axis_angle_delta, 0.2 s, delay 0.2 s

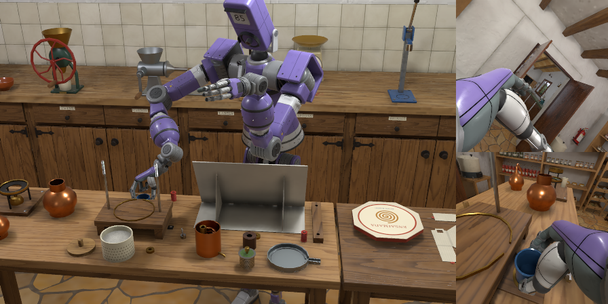R 540 -211 866, 39 21 -90, 49 -87 1, 50, tips 14 12 125, 23 77 126, 7 77 126, -10 43 55. L 568 150 1405, 77 -63 -9, -62 -72 -31, 96, tips 15 12 123, 21 -106 124, 4 -106 125, -13 -107 122. Base. Camera 1796 1180 1959, -72 -55 -43, -60 80 -2

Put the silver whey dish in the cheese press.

right position: 0.0 0.0 0.0; gripper: 6.4; thumb: 0.1 -0.5 0.0; index: 0.0 0.9 0.0; middle: 0.0 0.9 0.0; ring: 0.0 -0.1 0.5
left position: 0.0 0.0 0.0
base: 0.0 0.0 0.0
